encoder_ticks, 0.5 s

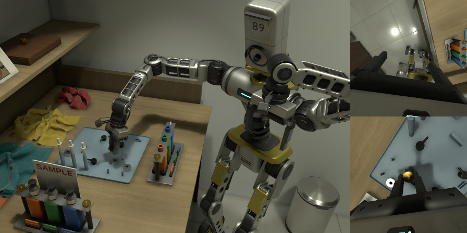R joints 88 62 -105 88 -98 61 31, 515 -375 79, 25 -1 -97, -4 -100 0, 27. L joints 154 44 -123 95 -46 103 -137, 370 236 443, 0 0 -100, 0 -100 0, 110. Torso joints 438. Base. Camera 1058 590 977, -57 -61 -55, -74 67 4
3052,2754,856,3047,935,2744,2404,27,3804,2544,651,3129,1525,3223,493,110,438,0,0,2048

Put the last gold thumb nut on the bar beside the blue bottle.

3074,2933,910,3256,1065,2819,1738,17,3805,2544,651,3129,1524,3223,493,110,438,0,0,2048
